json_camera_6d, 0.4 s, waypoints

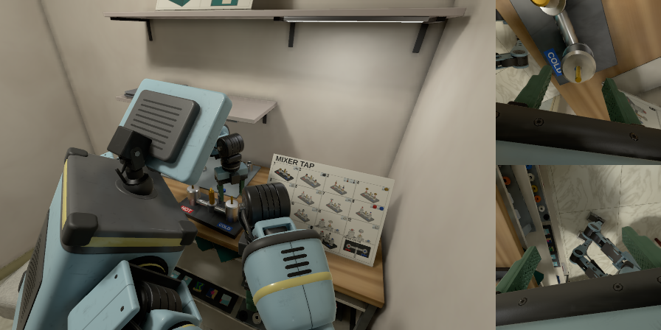R 26 247 508, -2 86 51, -30 48 -83, 110. L -61 112 883, -1 86 51, 91 -20 36, 68. Base. Camera 687, 1 -86 -51
{"right": {"position": [0.026, 0.247, 0.508], "rotation": [0.954, 0.164, -0.251, -0.299, 0.478, -0.826], "gripper": 0.110}, "left": {"position": [-0.061, 0.112, 0.883], "rotation": [-0.414, -0.469, 0.780, 0.910, -0.200, 0.363], "gripper": 0.068}, "base": [0.000, 0.000, 0.000]}

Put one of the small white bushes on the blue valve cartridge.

{"right": {"position": [0.026, 0.247, 0.508], "rotation": [0.954, 0.164, -0.250, -0.299, 0.478, -0.826], "gripper": 0.110}, "left": {"position": [-0.070, 0.083, 0.922], "rotation": [-0.345, -0.500, 0.795, 0.939, -0.178, 0.296], "gripper": 0.036}, "base": [0.000, 0.000, 0.000]}
